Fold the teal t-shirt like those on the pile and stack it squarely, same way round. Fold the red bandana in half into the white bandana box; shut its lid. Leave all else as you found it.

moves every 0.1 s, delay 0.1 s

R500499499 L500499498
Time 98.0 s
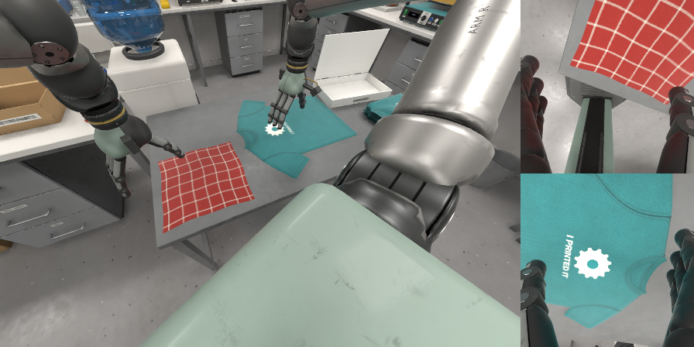C554 R525593382500600500428500430126t500425645i523574647m500574647r477574647e579500333 L432585313500600500572500569126t500576645i523426647m500426647r477426647e411494242 E456554

B500498499
B500492496
B501484493
B501476489
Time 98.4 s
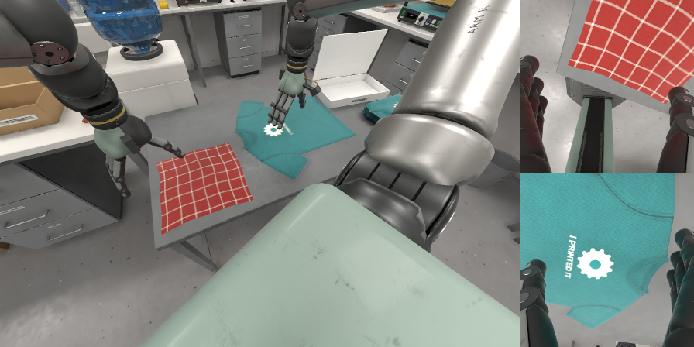C554 R526592382500600500428500430126t500425645i523574647m500574647r477574647e580500334 L433585313500600500572500569126t500576645i523426647m500426647r477426647e412494243 E457554

B501468485
B501461482
B501455480
B501449477
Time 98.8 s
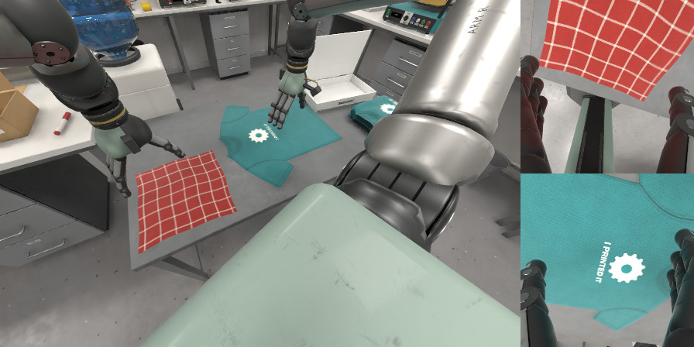C554 R525593382500600500428500430126t500425645i523574647m500574647r477574647e580501333 L432585313500600500572500569126t500576645i523426647m500426647r477426647e411494242 E456554

B501445475
B501442473
B501438471
B502436470
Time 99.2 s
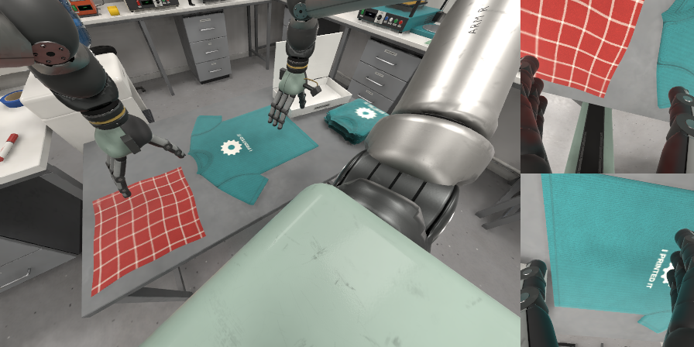C554 R525593382500600500428500430126t500425645i523574647m500574647r477574647e580501333 L432585313500600500572500569126t500576645i523426647m500426647r477426647e411494242 E456554

B502436470
B501436471
B501438472
L500499498 B501442473
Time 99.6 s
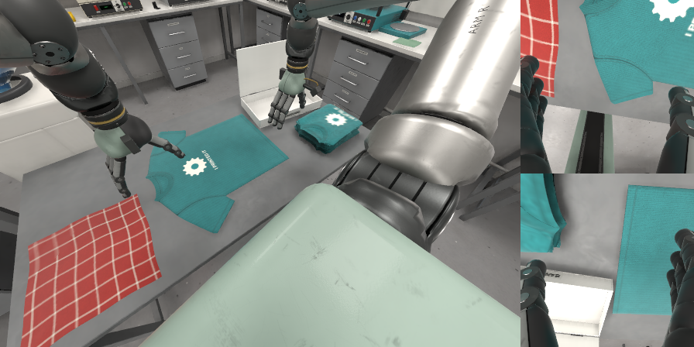C554 R525593382500600500428500430126t500425645i523574647m500574647r477574647e579500332 L432585312500600499572501569126t500576645i523426647m500426647r477426647e411494241 E456554

B501444474
B501449476
B501454479
B501461482
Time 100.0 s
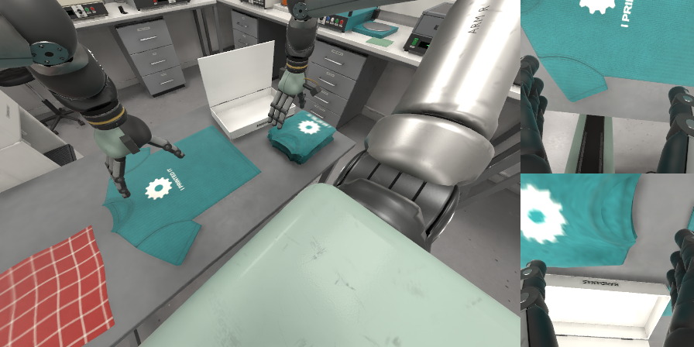C554 R525593382500600500428500430126t500425645i523574647m500574647r477574647e579500332 L432585312500600499572501569126t500576645i523426647m500426647r477426647e410494241 E456554

B501467485
R499498497 B501475488
B501482492
B501490495
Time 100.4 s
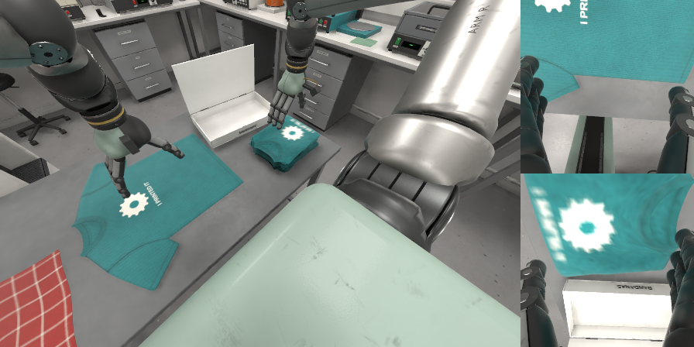C554 R525593381500600500428500430126t500425645i523574647m500574647r477574647e579500333 L432585312500600500572500569126t500576645i523426647m500426647r477426647e410494241 E456554

hold
hold
hold
hold
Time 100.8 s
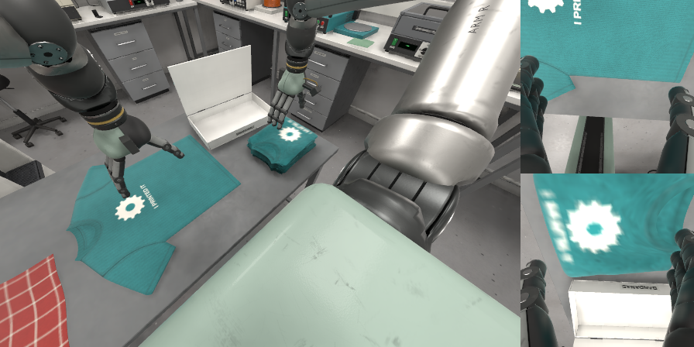C554 R525592382500600500428500430126t500425645i523574647m500574647r477574647e580500333 L432585312500600500572500569126t500576645i523426647m500426647r477426647e411494242 E456554

hold
hold
hold
hold
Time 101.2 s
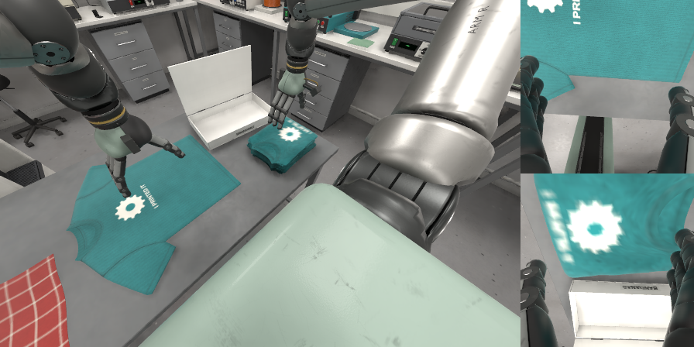C554 R525593382500600500428500430126t500425645i523574647m500574647r477574647e579500333 L432585313500600500572500569126t500576645i523426647m500426647r477426647e411494241 E456554

E501500
E516500
E545501
E578502
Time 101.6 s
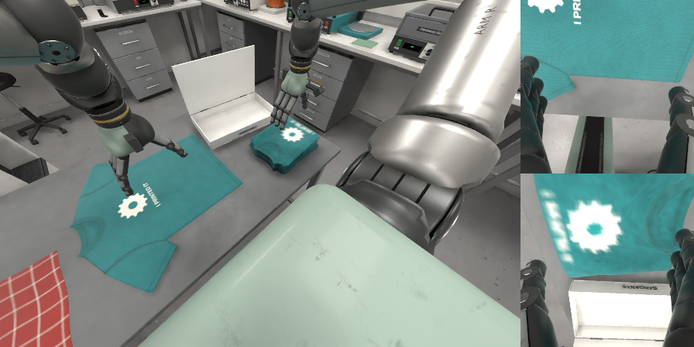C554 R535593380500600500424500435126t500425645i523574647m500574647r477574647e586500328 L437585317500600500576500565126t500576645i523426647m500426647r477426647e412494247 E460554

E601503
E605503
E588503
E556502
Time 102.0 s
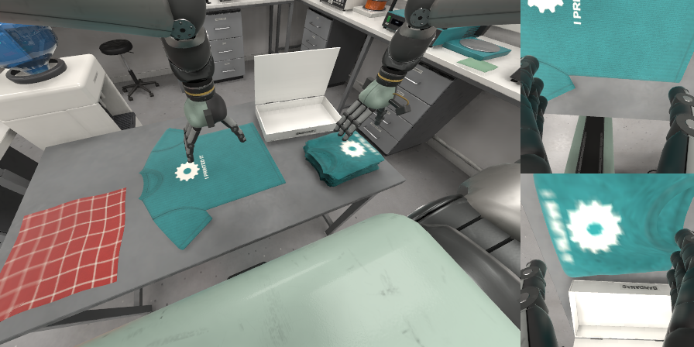C555 R594592353500600500404500472126t500425645i523574647m500574647r477574647e619500284 L479585335500600500596500527126t500576645i523426647m500426647r477426647e427494283 E485555

hold
hold
hold
hold
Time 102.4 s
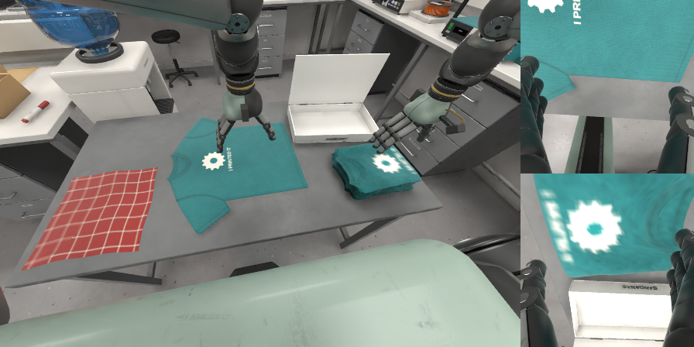C555 R605592343500600500402500482126t500425645i523574647m500574647r477574647e624500273 L490585337500600500598500518126t500576645i523426647m500426647r477426647e433494289 E490555

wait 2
R498496499500498500500t500501500i500499500m500499500r500499500 L494500501500496500500t500498500i500502500m500502500r500502500
R497494499500497500500t500505500i500495500m500495500r500495500 L489500503500492500500t500495500i500505500m500505500r500505500
R495492499500496500500t500508500i500492500m500492500r500492500 L485500504500491500500t500492500i500508500m500508500r500508500
R494491499500495500500t500510500i500490500m500490500r500490500 L484500505500489500500t500490500i500510500m500510500r500510500
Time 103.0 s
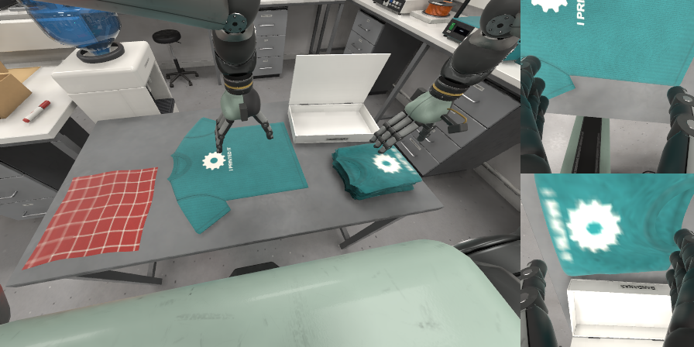C555 R605591343500600500402500479124t500428645i523570647m500570647r477570647e623499273 L487585338500600500597500526124t500572645i523430647m500430647r477430647e430494290 E490555

R495490499500494500500t500510499i500490499m500490499r500490499 L483501505500488500500t500490500i500510500m500510500r500510500
R495489499500494500500t500508499i500490499m500490499r500490499 L481501506501487500500t500492500i500510500m500510500r500510500
R494488500501494500500t500507500i500490500m500490500r500490500 L479501507501486500500t500493500i500511500m500511500r500511500
R493488500501494500500t500506500i500490500m500490500r500490500 L478501507500485500500t500494500i500511500m500511500r500511500
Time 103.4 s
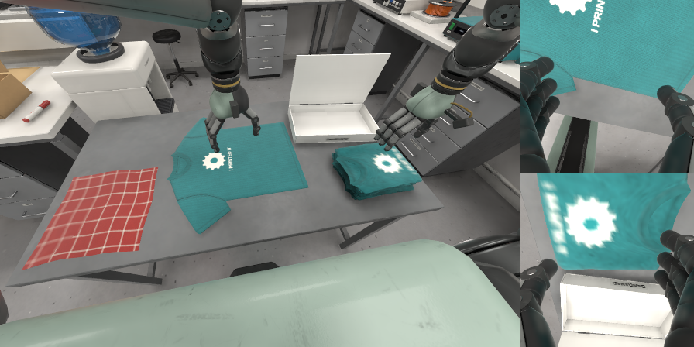C555 R603587344500600500405500470100t500439645i523557646m500557646r477557646e621496272 L479586341500600500590500543101t500561646i523443647m500443647r477443647e425496290 E490555

R493488499500493500500t500507500i500489500m500489500r500489500 L477501507500484500500t500493500i500511500m500511500r500511500
R493487499500492500500t500508500i500495500m500495500r500495500 L475501508500483500500t500493500i500504500m500504500r500504500
R492486500500492500500t500508499i500495500m500495500r500495500 L475501508500483500500t500492499i500504500m500504500r500504500
R492486500500492500500t500509499 L474501509500482500500t500491499
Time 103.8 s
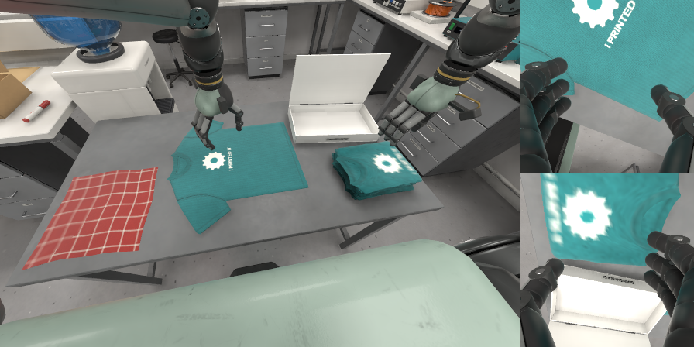C555 R600582344500600500408500460083t500446645i523547646m500547646r477547646e619493271 L469587345500600499577500564083t500554646i523453647m500453647r477453647e419498290 E490555

R492485500500492500500t500503500i500495500m500495500r500495500 L473501509501481500500t500499500
R493485499500492500500t500498500i500499500m500499500r500499500 L473501509501482500500t500491500i500508499m500508499r500508499
R493485499500492500500t500501500 L474501509500482500500t500499500i500501500m500501500r500501500
R492486499500492500500i500500501m500500501r500500501 L473501509500481500500e495501499
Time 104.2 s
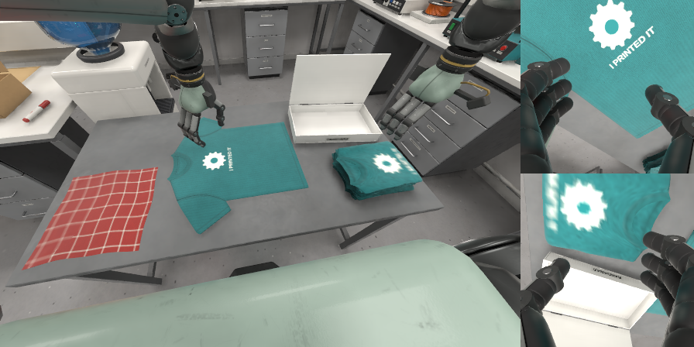C555 R597576344500600500414500449076t500450645i523543646m500543646r477543646e615489271 L458588349500600500556500583072t500547645i523458646m500458646r477458646e413501290 E490555

R492486500500492500500t500511500i500495500m500495500r500495500 L474501509500482500500t500499499e498497497
R493486500500492500500t500502500i500501500m500501500r500501500 L474501508500482500500t500499500e497499498
R493486499500492500500t500501500 L474501509501482501500e494504500
R492486499500493500500i500503500m500503500r500503500 L475501508501483500500
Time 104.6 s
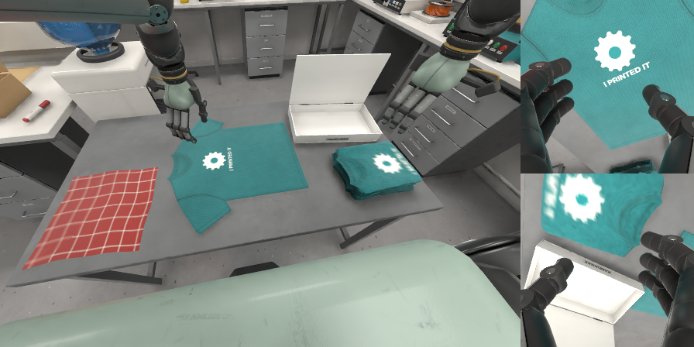C555 R594570344500600500421500438070t500455645i523542647m500542647r477542647e612486270 L446588353500600500530500595073t500547645i523456647m500456647r477456647e411501288 E490555

R493487499500493500500 L477501508500484500500
R493488499500493500500 L478501507500485500500
R494489500500494500500 L480501506500486500500
R494489499500494500500 L480501506500486500500
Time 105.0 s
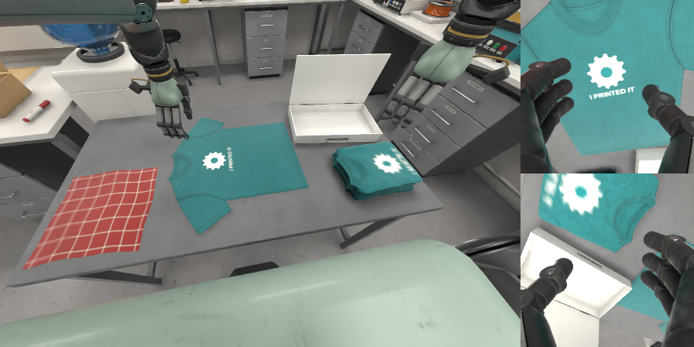C555 R591565345500600500428500430072t500454645i523544647m500544647r477544647e609483270 L437589357500600500507500600073t500546645i523456647m500456647r477456647e408503289 E490555

R495490499500494500500 L482501506500487500500
R495491499501495500500 L484501505501489501500
R495492499501496500500 L485500504501490501500
R496493499500496500500 L487500503500491500500
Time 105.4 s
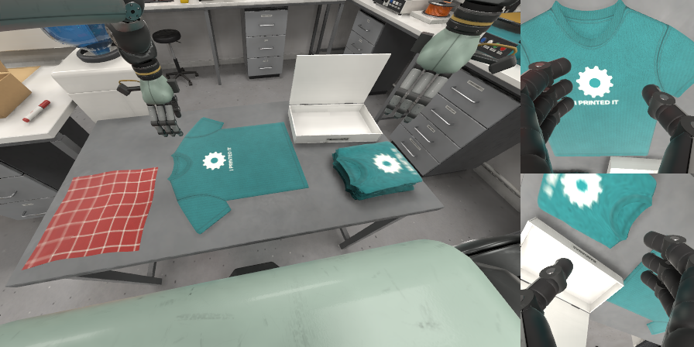C555 R589561345500600500434500425072t500454645i523544647m500544647r477544647e607481269 L429590360500600500488500599073t500546645i523456647m500456647r477456647e406505289 E490555

R498495499 L493500501
hold
L500499499
hold
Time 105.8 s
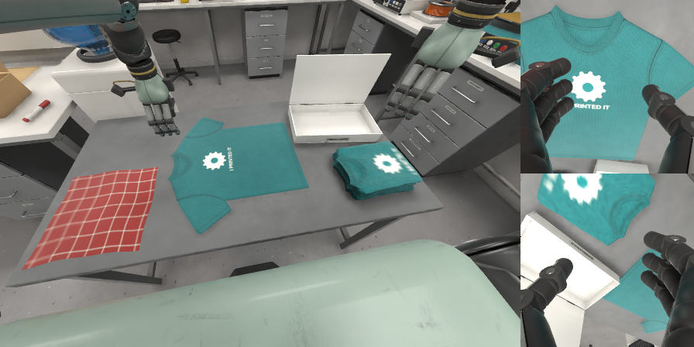C555 R589560345500600500436500423072t500454645i523544647m500544647r477544647e606480269 L427590361500600500482500598073t500546645i523456647m500456647r477456647e406506289 E490555

hold
L499499499
R499499498
L499498498
R499498498 L499498498
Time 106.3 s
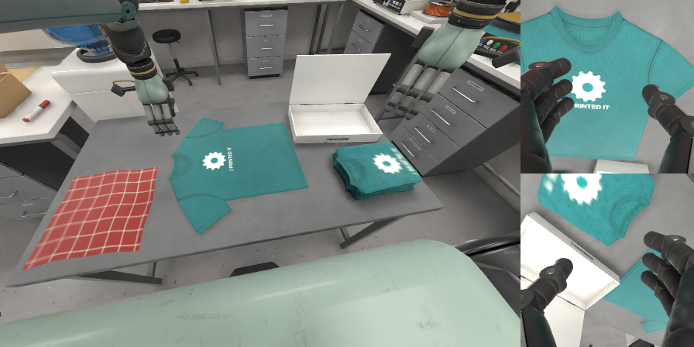C555 R588560345500600500436500423072t500454645i523544647m500544647r477544647e606480269 L427590361500600500482500598073t500546645i523456647m500456647r477456647e406506289 E490555

hold
hold
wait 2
R500499498
R501498498501500501500
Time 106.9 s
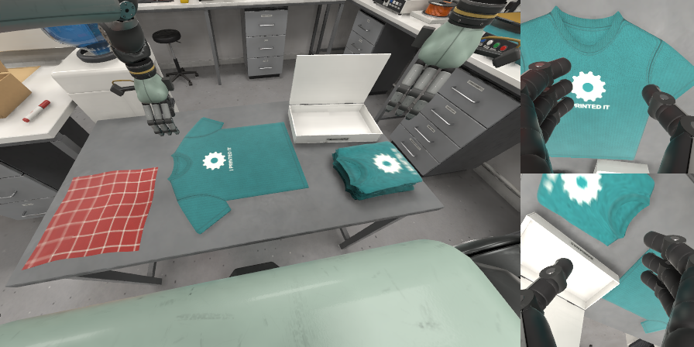C555 R588560344500600500436500423072t500454645i523544647m500544647r477544647e606480269 L426590361500600500482500598073t500546645i523456647m500456647r477456647e406506289 E490555

R502496498502501502500
R504495497502501503500
R505495496502501503500
R506494496503501504500
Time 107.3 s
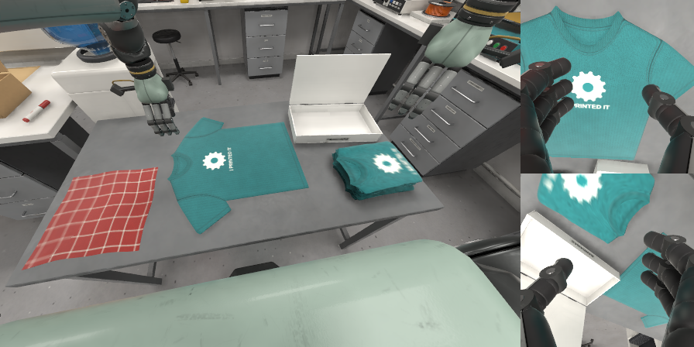C555 R590558344496600503435499424072t500454645i523544647m500544647r477544647e609482266 L427590361500600500482500598073t500546645i523456647m500456647r477456647e406506289 E490555

R506493497504501505500
R506493496504501506500
R507493495504500507500
R507493495505500508500e515510485
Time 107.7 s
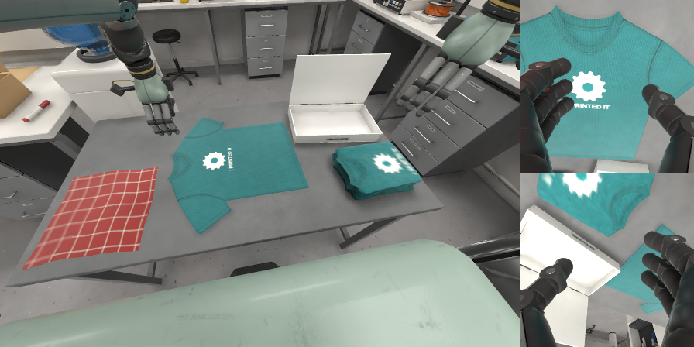C555 R593555343486599509435498424072t500454645i523544647m500544647r477544647e616486260 L426590361500600500482500598073t500546645i523456647m500456647r477456647e406506289 E490555

R506493496505500509500e516512484
R506493495506500509500e518515485
R505494496506500510500e519519485
R504494496506499511500
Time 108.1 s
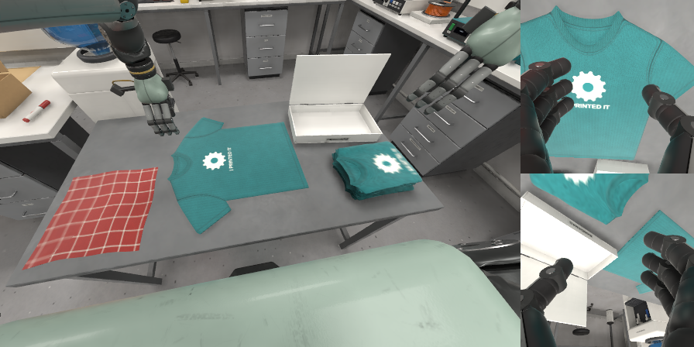C555 R596553342472595517435495424072t500454645i523544647m500544647r477544647e624492252 L426590361500600500482500598073t500546645i523456647m500456647r477456647e406506290 E490555

R502494497507498511500
R499494497508497512500
R497494498508496512500
R495494499508495513500
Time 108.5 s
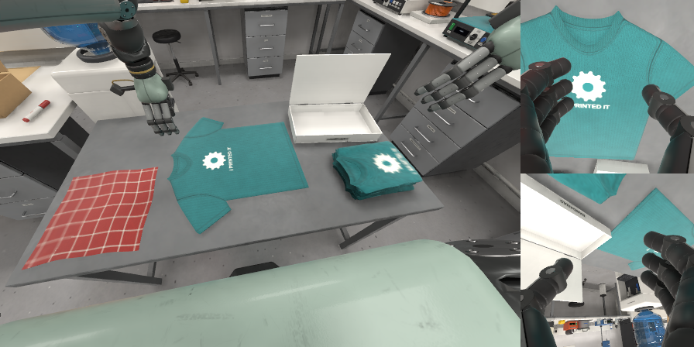C555 R596550341455586526440492420072t500454645i523544647m500544647r477544647e632504247 L426589361500600500482500598073t500546645i523456647m500456647r477456647e406506290 E490555

R491494500508495513500
R488493502509494513500
R485492503510492513500
R481490503510491513500
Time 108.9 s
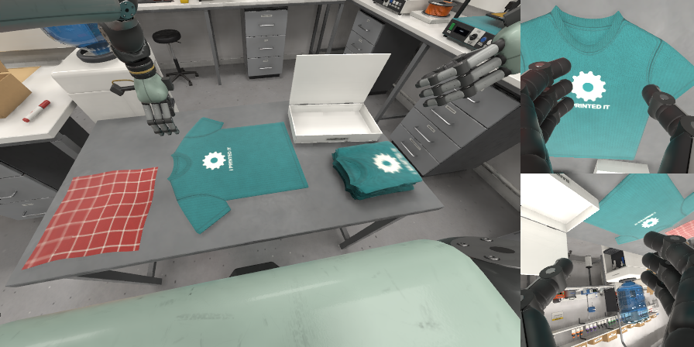C555 R591547343436571531450492414072t500454645i523544647m500544647r477544647e640519246 L426589361500600500482500598073t500546645i523456647m500456647r477456647e406506290 E490555

R478488503510490512500
R475486503511489512500e507534518
R471485504511488511500e507535522
R469486505510488511500e502531527
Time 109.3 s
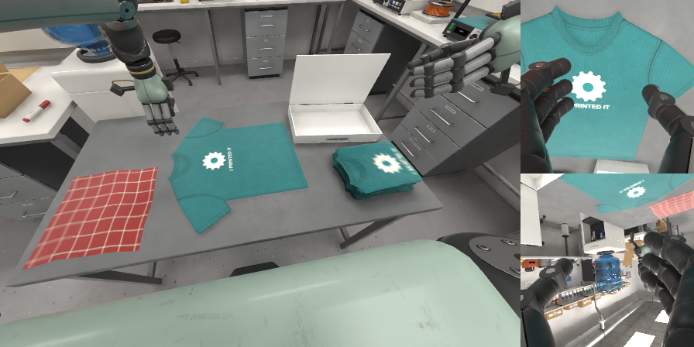C555 R580541345420553529466499406072t500454645i523544647m500544647r477544647e643534252 L426590361500600500482500598073t500546645i523456647m500456647r477456647e406506290 E490555

R466490506508488510500e500528530
R461494508506487509500e496526538
R457502511503486508500e492523543
R453510513500487505500e488518548
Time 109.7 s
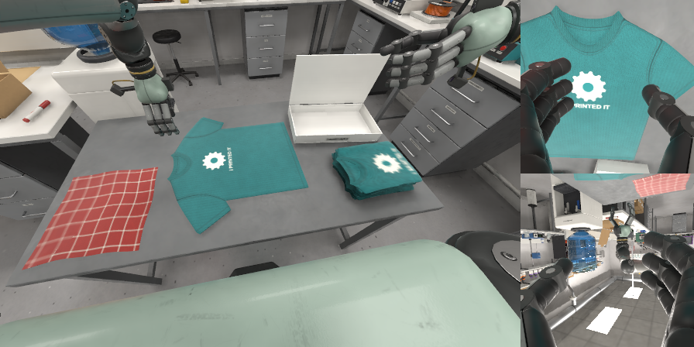C555 R564539348409539515484503401072t500454645i523544647m500544647r477544647e642545267 L426590361500600500482500598073t500546645i523456647m500456647r477456647e406506290 E490555

R449517514497488502500e483512550
R446524512495488499500e479505549
R447526509495488496500e476498547
R447527505495489493500e473493545
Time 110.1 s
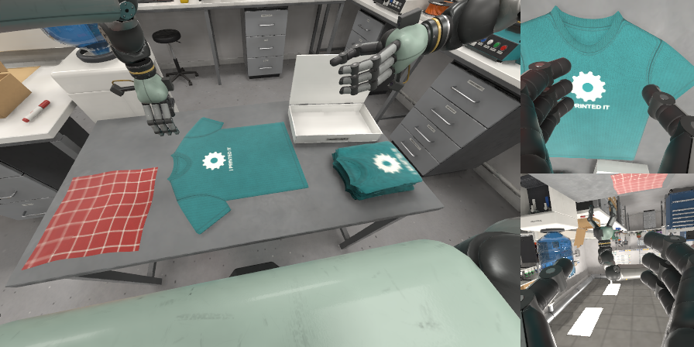C555 R541549353408540495504496400072t500454645i523544647m500544647r477544647e633547288 L426590361500600500482500598073t500546645i523456647m500456647r477456647e406506289 E490555

R450527502496490491500e472489541
R452527500497490489500e470483539
R458525498499491487500e468478534
R463525497500492485500e467476531
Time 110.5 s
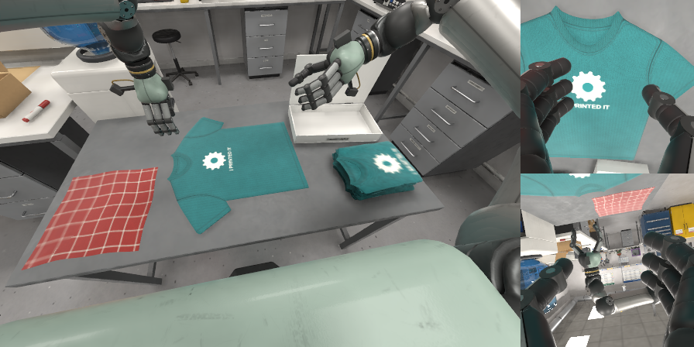C555 R521561354418553479518490402072t500454645i523544647m500544647r477544647e620540304 L426590361500600500482500598073t500546645i523456647m500456647r477456647e406506289 E490555

R469525497501493484500e466475527
R475524498502494483500e467472522
R482522500503495483500e465469518
R488520501504496483500e466469514
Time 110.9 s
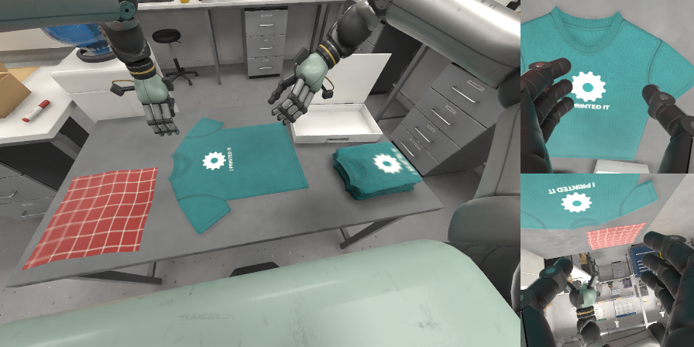C555 R510573353436572473525487404072t500454645i523544647m500544647r477544647e606528313 L427590361500600500482500598073t500546645i523456647m500456647r477456647e406506289 E490555

R495517503505497483500e467469510
R501514505506498482500e468468506
R505511507506499483500e470470503
R508508509506499484500e471472501
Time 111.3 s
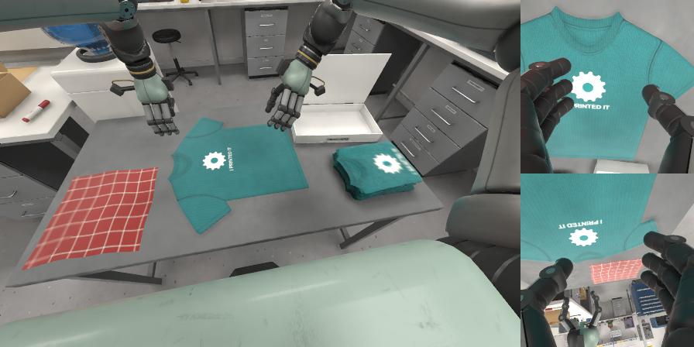C555 R510580356457588478525488404072t500454645i523544647m500544647r477544647e594515316 L427590361500600500482500598073t500546645i523456647m500456647r477456647e406506289 E490555

R512505510507500484500e472474499
R514501511507501485500e474476497
R515498511507501487500e476478496
R516496511507501487500e477479496
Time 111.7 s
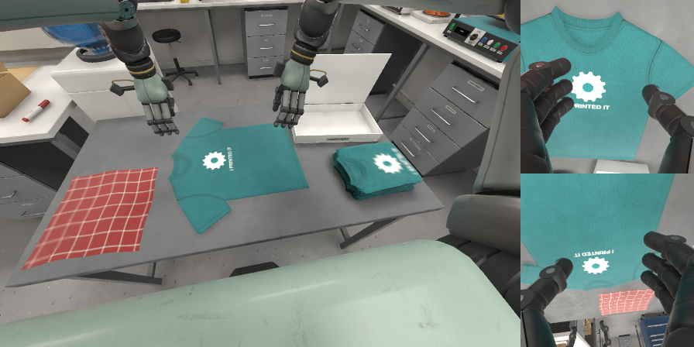C555 R516582362477597487522492403072t500454645i523544647m500544647r477544647e584504314 L427589361500600500482500598073t500546645i523456647m500456647r477456647e406506289 E490555

R516495510506501488500e479482496
R515493509505501490500e481485495
R513493508505501491500e483487495
R511493506505501493500e486490496
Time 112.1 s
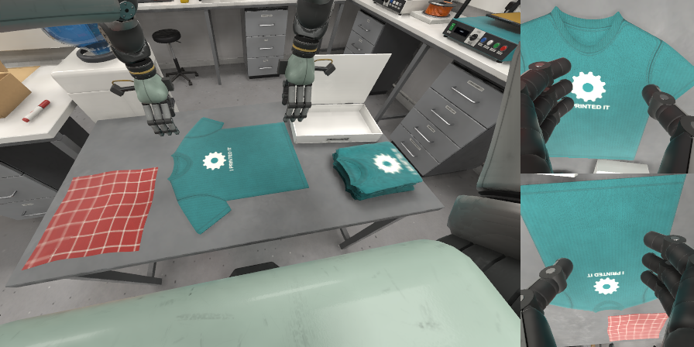C555 R523580366493600495520497402072t500454645i523544647m500544647r477544647e577497311 L427590361500600500482500598073t500546645i523456647m500456647r477456647e406506289 E490555

R510493505504501494500e488492497
R509495504503501495500e490494498
R505496503502501497500
R503498501
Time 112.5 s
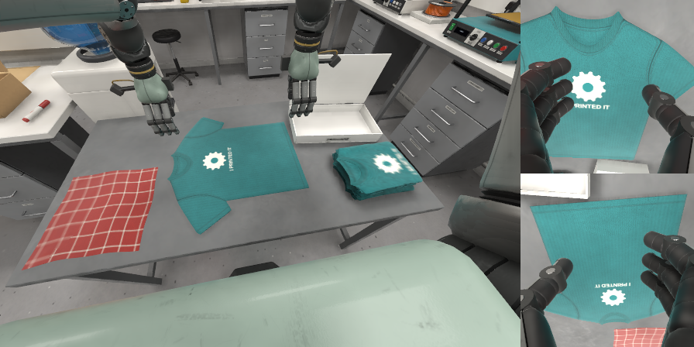C555 R527578369499600500518500402072t500454645i523544647m500544647r477544647e574494310 L427590361500600500482500598073t500546645i523456647m500456647r477456647e406506289 E490555

hold
R500499498
hold
hold
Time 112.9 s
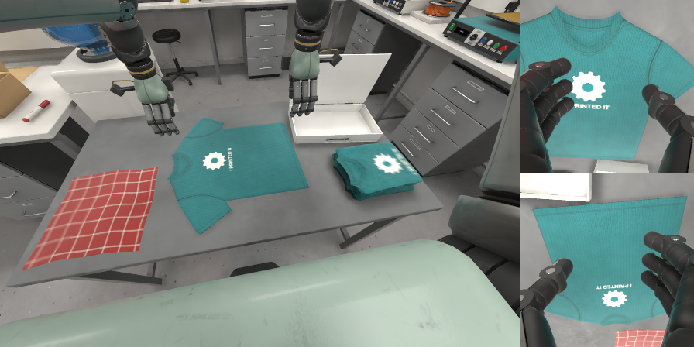C555 R527578369500600500518500402072t500454645i523544647m500544647r477544647e574494309 L427590361500600500482500598073t500546645i523456647m500456647r477456647e406506289 E490555

R498504505 L499503502
R496510512 L498508506
R494515516 L498512510
R493517517 L498513511
